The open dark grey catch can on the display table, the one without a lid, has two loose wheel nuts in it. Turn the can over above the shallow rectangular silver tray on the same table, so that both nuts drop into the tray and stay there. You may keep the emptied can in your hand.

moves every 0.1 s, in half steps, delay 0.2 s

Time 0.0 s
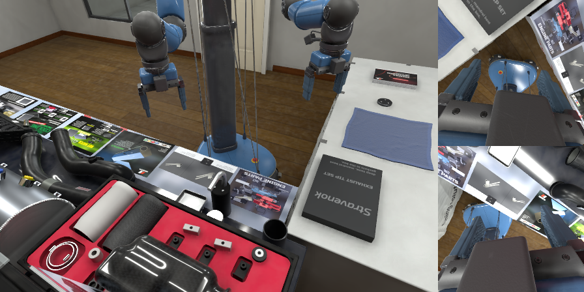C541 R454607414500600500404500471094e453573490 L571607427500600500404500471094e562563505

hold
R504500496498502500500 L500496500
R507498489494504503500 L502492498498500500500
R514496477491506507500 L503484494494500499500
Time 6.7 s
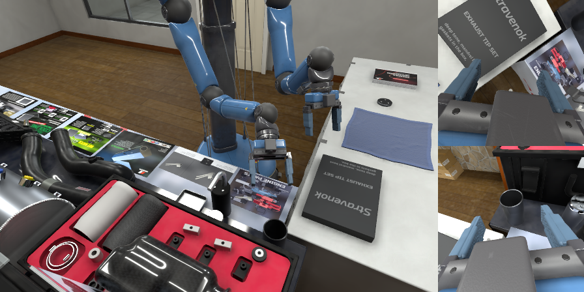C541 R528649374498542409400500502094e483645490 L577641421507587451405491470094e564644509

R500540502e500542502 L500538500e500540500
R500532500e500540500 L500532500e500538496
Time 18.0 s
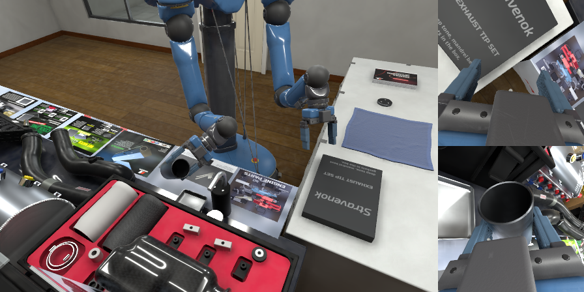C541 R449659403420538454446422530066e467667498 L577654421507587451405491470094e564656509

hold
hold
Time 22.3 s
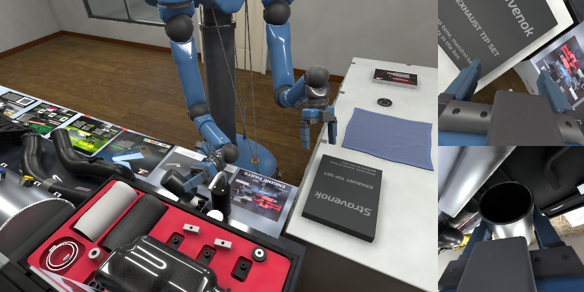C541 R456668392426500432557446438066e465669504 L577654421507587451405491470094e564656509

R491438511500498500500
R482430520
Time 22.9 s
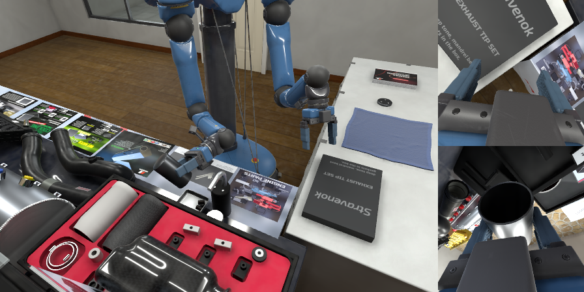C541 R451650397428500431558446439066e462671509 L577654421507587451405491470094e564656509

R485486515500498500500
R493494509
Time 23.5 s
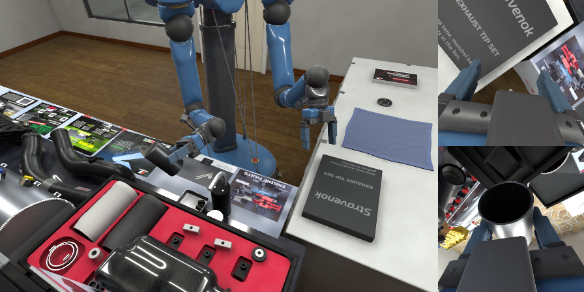C541 R446645402429500429559446440066e460672513 L577654421507587451405491470094e564656509

hold
hold
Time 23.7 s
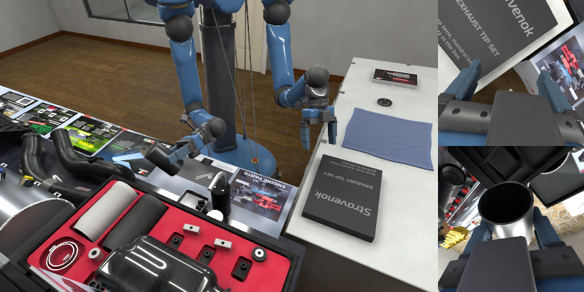C541 R446645402429500429559446440066e460672513 L577654421507587451405491470094e564656509

hold
hold
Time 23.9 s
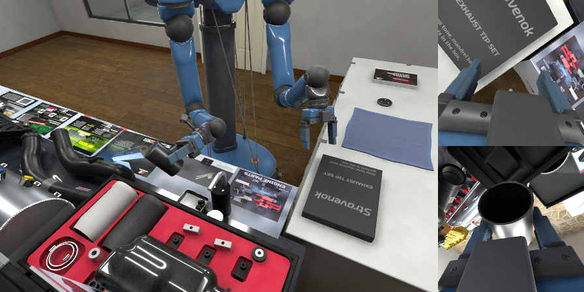C541 R446645402429500429559446440066e460672513 L577654421507587451405491470094e564656509

hold
hold
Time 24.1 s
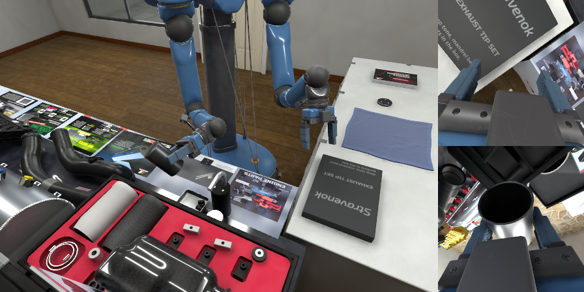C541 R446645402429500429559446441066e460672513 L577654421507587451405491470094e564656509

done
